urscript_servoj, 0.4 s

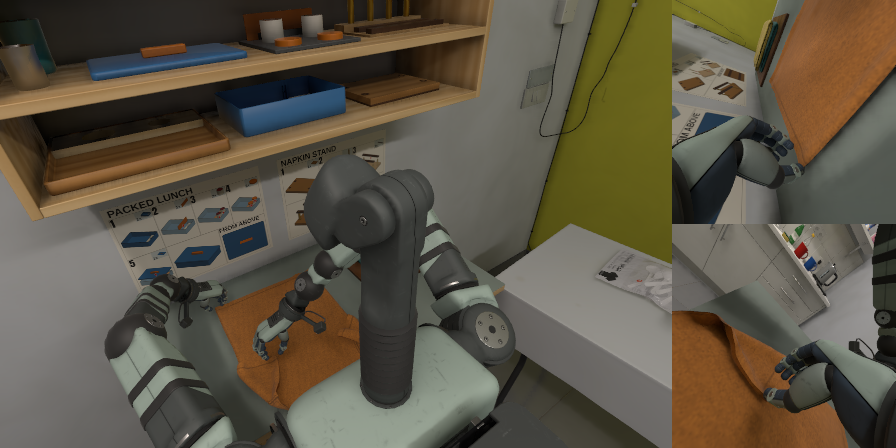R joints 122 15 43 112 2 -5 -72, 422 51 50, 1 11 -99, 18 98 11, 23, tips 12 22 105, 18 57 105, 3 57 105, -11 58 102. L joints 104 16 29 52 -13 -39 -90, 677 121 40, 31 -2 -95, -13 99 -7, 21, tips 12 -22 104, 18 -56 105, 3 -56 105, -11 -56 102. Torso joints 664. Base. Camera -167 189 800, 72 -42 -55, -53 -84 -6
servoj([2.1207, 0.2690, 0.7518, 1.9586, 0.0434, -0.0796, -1.2530]) # right
rq_move(183) # right
set_thumb([0.012, 0.022, 0.105]) # right
set_index([0.018, 0.057, 0.105]) # right
set_middle([0.003, 0.057, 0.105]) # right
set_ring([-0.011, 0.058, 0.102]) # right
servoj([1.8236, 0.2773, 0.5084, 0.9123, -0.2201, -0.6828, -1.5738]) # left
rq_move(188) # left
set_thumb([0.012, -0.022, 0.104]) # left
set_index([0.018, -0.056, 0.105]) # left
set_middle([0.003, -0.056, 0.105]) # left
set_ring([-0.011, -0.056, 0.102]) # left
set_torso([0.664])
set_base([0.000, 0.000, 0.0000])

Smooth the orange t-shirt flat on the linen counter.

servoj([2.1170, 0.2695, 0.7493, 1.9586, 0.0415, -0.0772, -1.2566]) # right
servoj([1.8170, 0.2730, 0.5104, 0.9016, -0.2200, -0.6858, -1.5722]) # left
rq_move(189) # left
set_thumb([0.013, -0.022, 0.104]) # left
set_middle([0.003, -0.057, 0.105]) # left
